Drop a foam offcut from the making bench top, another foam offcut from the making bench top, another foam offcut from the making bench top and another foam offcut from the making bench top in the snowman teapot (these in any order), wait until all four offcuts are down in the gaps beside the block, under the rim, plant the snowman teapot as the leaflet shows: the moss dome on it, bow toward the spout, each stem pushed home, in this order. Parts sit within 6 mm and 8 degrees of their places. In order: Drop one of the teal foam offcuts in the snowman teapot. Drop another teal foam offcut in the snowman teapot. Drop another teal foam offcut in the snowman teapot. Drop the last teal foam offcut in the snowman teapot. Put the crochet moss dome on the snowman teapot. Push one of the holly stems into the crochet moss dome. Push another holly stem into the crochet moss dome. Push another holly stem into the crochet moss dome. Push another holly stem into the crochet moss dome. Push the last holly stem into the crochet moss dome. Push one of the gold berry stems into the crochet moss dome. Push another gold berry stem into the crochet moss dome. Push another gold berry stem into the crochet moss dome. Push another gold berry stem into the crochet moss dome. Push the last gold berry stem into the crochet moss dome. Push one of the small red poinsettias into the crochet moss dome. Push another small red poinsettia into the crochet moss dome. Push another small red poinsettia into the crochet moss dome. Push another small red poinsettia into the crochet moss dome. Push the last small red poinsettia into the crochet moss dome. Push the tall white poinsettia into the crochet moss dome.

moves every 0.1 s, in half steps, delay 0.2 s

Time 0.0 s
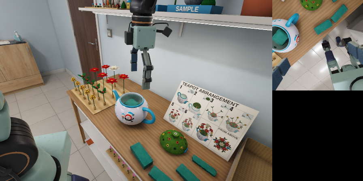C532 R504555363500600499526499403138e438476306

hold
B500502502
B499506506
B498511512
B497516518
B496521525
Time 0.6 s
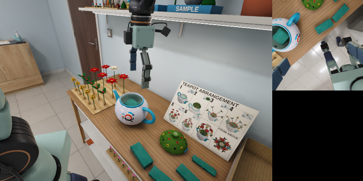C532 R502555365500600499527499404138e437476307

B495526529
B494530533
B494533537
B494534539
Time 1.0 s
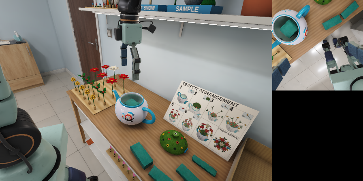C532 R492555380500600499535499406138e433476316

B493534539
B493535540
B493535540
B493533538
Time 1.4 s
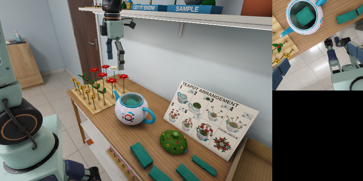C532 R474555402500600499546499411138e423476331

B494531536
B495528532
B496524527
B496519522
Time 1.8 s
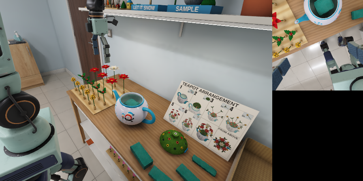C532 R455555420500600499556499417138e412476344

B497514516
B498510511
hold
hold
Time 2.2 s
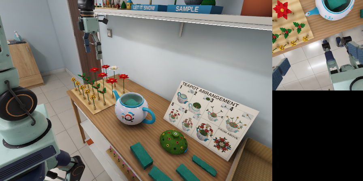C532 R443555429501600499561499420138e405476351

hold
R509510490501494504460
R521522480502488506460
R540536463503480509460
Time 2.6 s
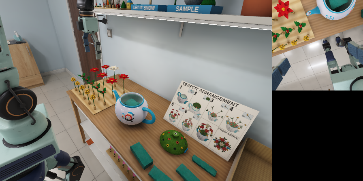C532 R443555429500600499561499421138e404476352

R556548447507472514460
R568562434512466517471
R577572423515462518500
R579574418518458515500
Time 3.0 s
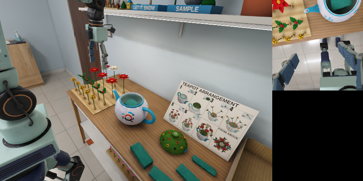C532 R453564420490599503574509433093e405476351

R583576414523458511500
R580574413527460510500
R579574411528462507500
R579576411530462502500
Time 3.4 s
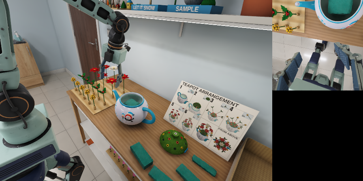C532 R469581402476596513588527461086e414477354

R576574412534464499500
R574574413535466496500
R575578411537468496500
R574576413536470494500
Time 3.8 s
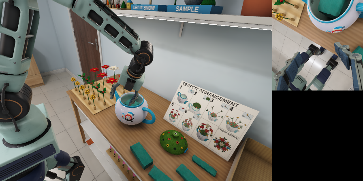C532 R486597382467590529593536495086e433484357

R570576414537472491500
R569580413540474488500
R566582416540474488500e596608422
R566588420540476486500
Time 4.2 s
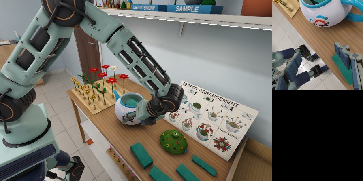C532 R502614363462580546592529526086e460500348

R562592428538480487500
R551586440531484487500
R541576452526486489500
R528558471516490492500
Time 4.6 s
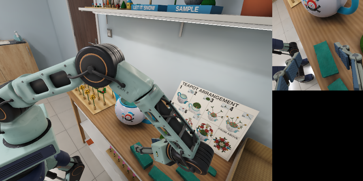C532 R515634345458567562587511547086e479527328

R518540483509496495500
R509518495
R502504499501500497500
hold
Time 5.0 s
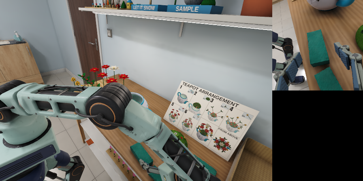C532 R520645339457561567584501554086e484549318

R501500502
hold
hold
R501500502
hold
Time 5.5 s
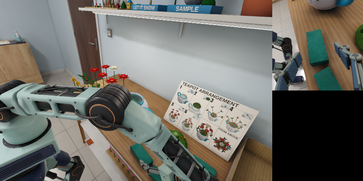C532 R521645339458561567584500554086e484550317

R501500502
hold
hold
R496506501
R493516505
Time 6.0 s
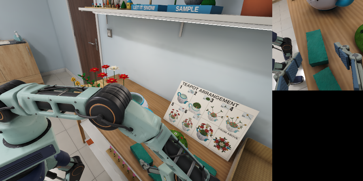C532 R521645339458561567584500554086e484550318

R490528508
R489538510
R487542511
R489540510
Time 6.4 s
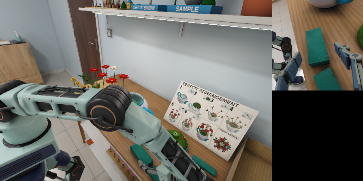C532 R519650341458561567584500554086e485551318

R490532508
R493520505e504508511
R497508503e505504513
R498504501498498501500e501502502
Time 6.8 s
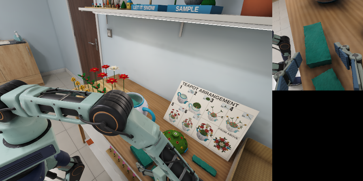C532 R517658343458561567584500554086e485555318

Re499500496
hold
R500500500500500500460
hold
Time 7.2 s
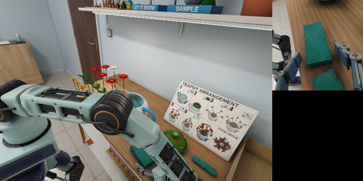C532 R516658343457562566584500554086e486556319

hold
hold
hold
hold
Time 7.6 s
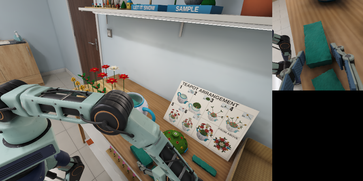C532 R516658343457562566584500554060e486556319

hold
hold
R500498500
R500488500
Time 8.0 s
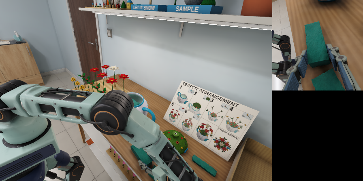C532 R516658343457562566584500554047e486556319

R501476502
R498452507496502501500
R494428515491506505500
R488406525486510507500e482396540
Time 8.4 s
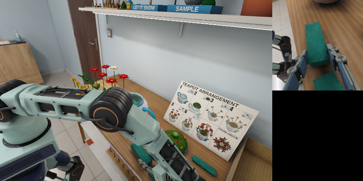C532 R516654343457562566584501554047e485553319

R483392538480512509500e471380557
R479384550472516512500e456374568
R476382559467520514500e440376578
R474384571462524513500e426380585
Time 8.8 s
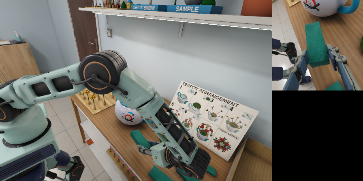C532 R513633350459568561588512546047e481531327

R471392576460528512500
R469400583455532511500
R467406594453534510500
R466416603449538507500
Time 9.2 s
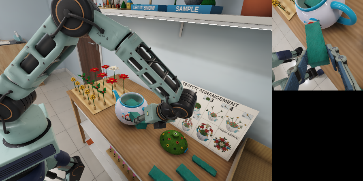C532 R508609365464581547593529520047e465504345

R466426605448542503500
R467438613448546497500
R469456619449548494500
R474478621451546492500
